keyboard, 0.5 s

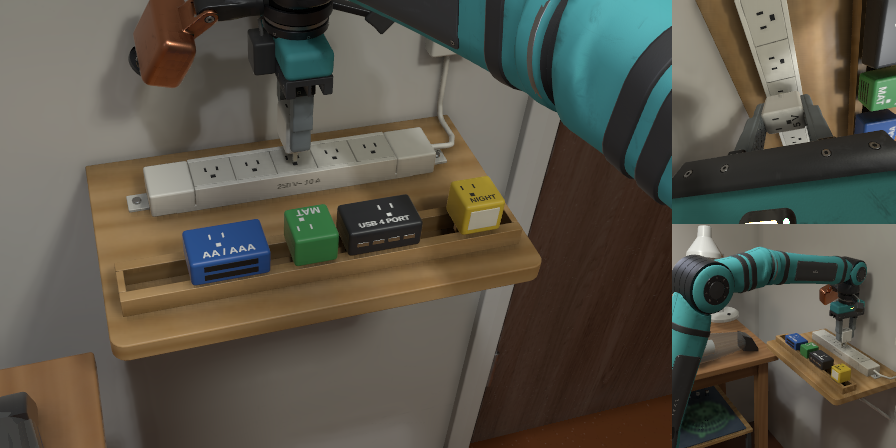R -18 545 737, 0 100 0, 29 0 -96, 41. Camera 621, 3 68 73, 100 -5 0

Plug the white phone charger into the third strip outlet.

> f11 x10
